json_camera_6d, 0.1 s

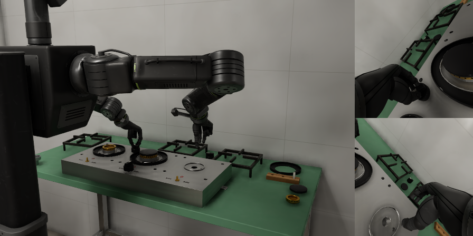R 84 92 1237, 1 97 22, 34 -21 92, 47, tips 13 9 105, 20 69 105, 5 69 105, -8 34 55, -18 33 50. L -183 117 1426, 2 97 22, -75 16 -64, 7, tips 12 -29 104, 21 -48 105, 5 -50 105, -8 -34 51, -17 -33 46. Base. Camera 521, -1 -97 -22
{"right": {"position": [0.084, 0.092, 1.237], "rotation": [-0.939, -0.065, 0.337, 0.343, -0.213, 0.915], "gripper": 0.047, "thumb": [0.013, 0.009, 0.105], "index": [0.020, 0.069, 0.105], "middle": [0.005, 0.069, 0.105], "ring": [-0.008, 0.034, 0.055], "little": [-0.018, 0.033, 0.050]}, "left": {"position": [-0.183, 0.117, 1.426], "rotation": [0.660, 0.158, -0.734, -0.751, 0.161, -0.641], "gripper": 0.007, "thumb": [0.012, -0.029, 0.104], "index": [0.021, -0.048, 0.105], "middle": [0.005, -0.050, 0.105], "ring": [-0.008, -0.034, 0.051], "little": [-0.017, -0.033, 0.046]}, "base": [0.000, 0.000, 0.000]}

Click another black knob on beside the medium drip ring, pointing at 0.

{"right": {"position": [0.084, 0.092, 1.237], "rotation": [-0.939, -0.065, 0.337, 0.343, -0.212, 0.915], "gripper": 0.048, "thumb": [0.013, 0.009, 0.105], "index": [0.020, 0.070, 0.105], "middle": [0.005, 0.069, 0.105], "ring": [-0.009, 0.034, 0.055], "little": [-0.017, 0.033, 0.049]}, "left": {"position": [-0.183, 0.115, 1.426], "rotation": [0.660, 0.158, -0.734, -0.751, 0.161, -0.641], "gripper": 0.000, "thumb": [0.015, -0.049, 0.096], "index": [0.018, -0.037, 0.101], "middle": [0.004, -0.041, 0.101], "ring": [-0.008, -0.034, 0.049], "little": [-0.017, -0.033, 0.044]}, "base": [0.000, 0.000, 0.000]}
